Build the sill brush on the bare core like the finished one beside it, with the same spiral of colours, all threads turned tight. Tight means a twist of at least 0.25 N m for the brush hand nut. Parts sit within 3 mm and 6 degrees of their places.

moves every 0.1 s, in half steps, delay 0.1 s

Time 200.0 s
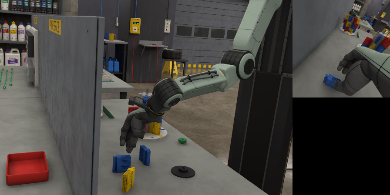C513 R491603501474596492470500595033t519530649i530582650m508583650r487548579e585528529

R500542500
R500544500t500502500i500497500m500498500
R500538500t500506500i500493500m500494500
R501528502t500509500i501490500m500491500
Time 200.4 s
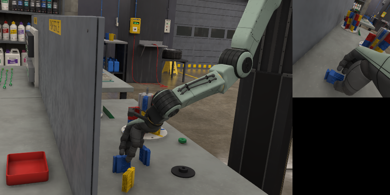C513 R491612501474596492470500595028t520532649i530579650m508580650r487548579e582526527

R500514500t500511500i500493500m500490500
Rt500509500i500493499m500494499
Rt500499500i500497499m500499499
Rt501506497i499494498m500496498r500500499
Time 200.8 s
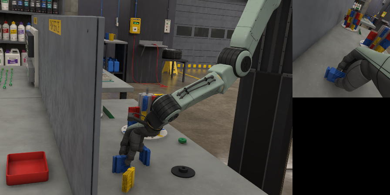C513 R491614501474596491470500595015t519538650i531573651m508573651r487548579e581525526

Rt502514495i498491497m500493497r500500497
Rt502520494i498490497m500492497r500500496
R500496503t502519494
R500476510501498502500m499492497r500500497
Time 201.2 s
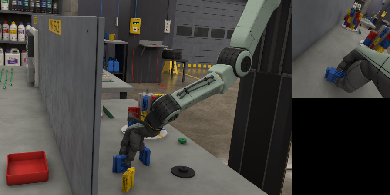C513 R491614501474596492470500595014t519539648i531571650m508572650r487548576e581526526

R499456521r500500497
R500450544500494500500i499489496r500500497
R500452564500490500500r500501497
R499454578500486500500
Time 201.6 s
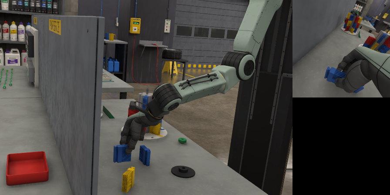C513 R491604510474596491465500594013t519539648i531571650m508572650r487549572e589530535

R498452589500480500500i498490497r500501497
R498452597498476501500
R498454599500476503500
R498454599501476502500r500501498
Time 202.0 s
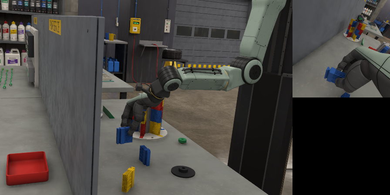C513 R491594527476596486452501588014t519539648i531571650m508572650r487550569e599534545

R498454599501474502500
R498456599501474502500
R498456599501476502500r500501500
R498456599502476499500
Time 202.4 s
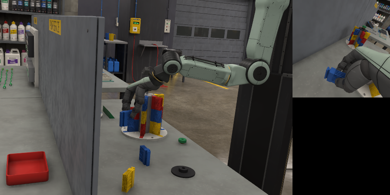C513 R490583552479596481434501575014t519539648i531571650m508572650r487551567e610536553

R498456599502474499500
R498456599501474502500
R501456600501474502500
R503456598502474499500
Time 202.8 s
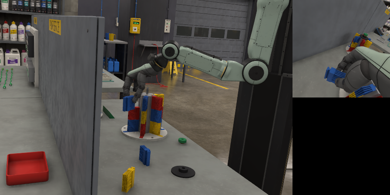C513 R490573574484596477420501560014t519539648i531571650m508572650r487551568e609536556

R503456598503476500500
R507456597503476500500
R510456598502474499500
R515456598502474499500
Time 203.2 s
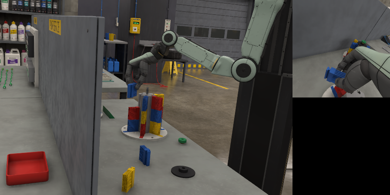C513 R491564593488596475411500546014t519539648i531571650m508572650r487551568e603535560

R521456596502476499500
R536458589500476500500
R555464581500474500500
R561488566502478499500
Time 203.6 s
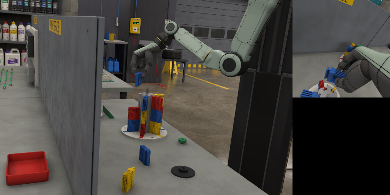C513 R500554615493596473403500525014t519539648i531571650m508572650r487551568e594531574

R556526550500484497500
R540550530500490497500
R519552513
R504538502
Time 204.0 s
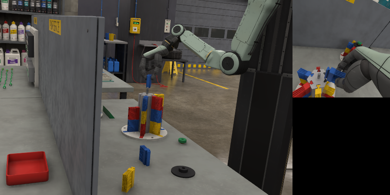C513 R509561623496596473401501517014t519539648i531571650m508572650r487551568e596531577

R500516500500500500500
hold
hold
hold
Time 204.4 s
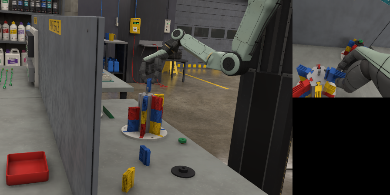C513 R509565623496596473401501517014t519539648i531571650m508572650r487551568e597532576

R503500500498500501500
R504502502498502504500
R503506503498502504500
R501508502
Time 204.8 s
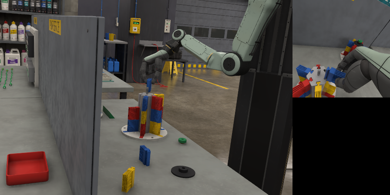C513 R509565624494596472402499518014t519539648i531571650m508572650r487551568e598532576

R500508500
R500508500
R500508500
R502508499
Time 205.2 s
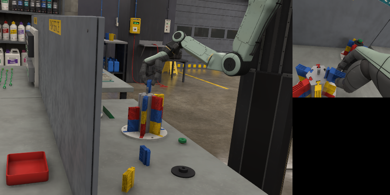C513 R509567624494596472402499518014t519539648i531571650m508572650r487551568e598532576

hold
R500502500
hold
hold
R500512500
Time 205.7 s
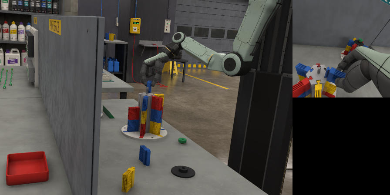C513 R509568624494596472402499518014t519539648i531571650m508572650r487551568e598532576

R502526499
R502538499
R500544500
R500540500t503518494i498489496
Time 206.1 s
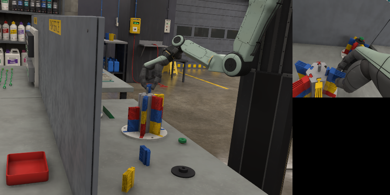C513 R509573624494596472402499518014t519539648i531571650m508572650r487551568e599532575

R500534500
R500522500
R500512500
R500504500
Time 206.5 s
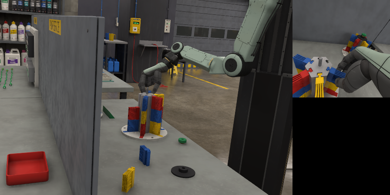C513 R509581624494596471402499518013t519539648i531571650m508572650r487551568e599533574

hold
hold
Rt502509497i499495498m500496498
Rt501500500i500499500m500499500
Rt500499500i500501500m500501500
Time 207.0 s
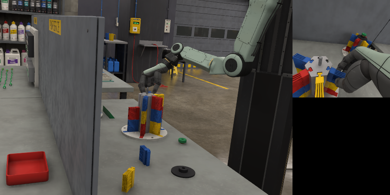C513 R509581624494596472402499518014t520538648i531571650m508572650r487551568e600533574

hold
Ri500501500m500501500
Rt500499500i500501500m500502500
Rt500498500i500503500m500503500
hold
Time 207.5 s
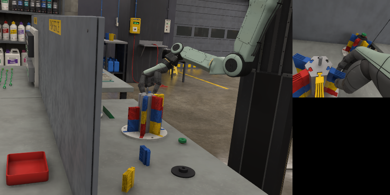C513 R509581624494596472402499518019t520536648i532574650m508575650r487551568e600533574

Rr500499502
Rt500501500i499502500r500499506
R500486500t500498500i499504500m500503500r500497508
R500460500t500495500i500506500m500506500r500498508
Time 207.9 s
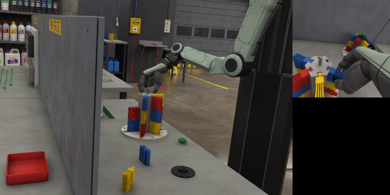C513 R509580623494596472402499518023t520535648i531577650m508577650r487549573e600533574

R498434491500498500500r500499506
R498416476502496499500
R498420450504490499500
R497442420506486498500
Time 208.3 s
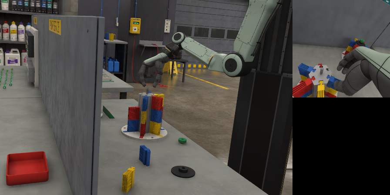C513 R509564618495596474401499514033t519530648i531582650m508582650r487548579e599533573

R496470400506482498500
R496492390507480499500
R496506390507482499500
R496516393506482501500
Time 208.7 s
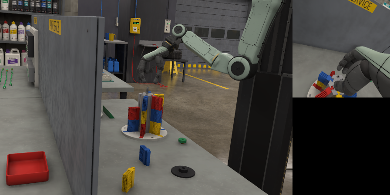C513 R508560595499598480400499501033t519530648i531582650m508582650r487548579e604535564

R496524393506480501500
R497528394507480499500
R497532394507482499500
R497534394507482502500
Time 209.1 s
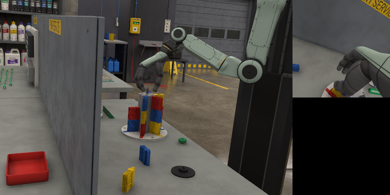C513 R508567572503599486401501486033t519530648i531582650m508582650r487548579e611536557

R497538397505480503500
R498540399505480503500
R496544400507482502500
R496548403507482502500
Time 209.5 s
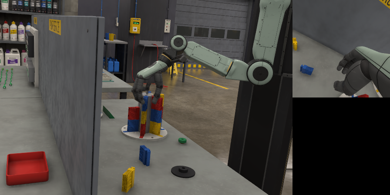C513 R507575550503600493404501472033t519530648i531582650m508582650r487548579e616536554

R497554404507482505500
R498562409507482505500
R500568420505484503500
R498572434503486503500
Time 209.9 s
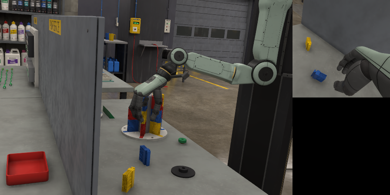C513 R507586532501600499408501461033t519530648i531582650m508583650r487548579e617536554

R499570457501492502500
R499558480501496502500
R498538494
R499516498
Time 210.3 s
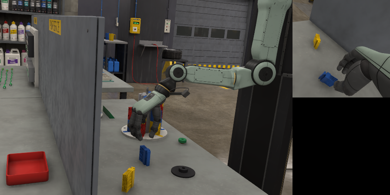C513 R506601524501600501411501455033t519530648i531582650m508583650r487548579e616536554

hold
R501500502
hold
R500510500
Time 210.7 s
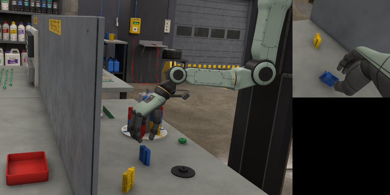C513 R506601524500600500410500455033t519530648i531582650m508583650r487548579e616536554

R498526501
R497538500498500501500
R500544500
R500542500t500504500i499494499m500496499
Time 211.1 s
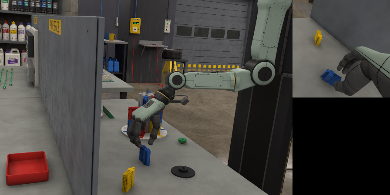C513 R506608524500600500410500455033t519530648i531582650m508583650r487548579e615536554

R500534500t500507500i499491499m500493499
R500522500t500510500i500489500m500490500
Rt500510500i500496500m500489500
Rt500503500i500498500m500496500
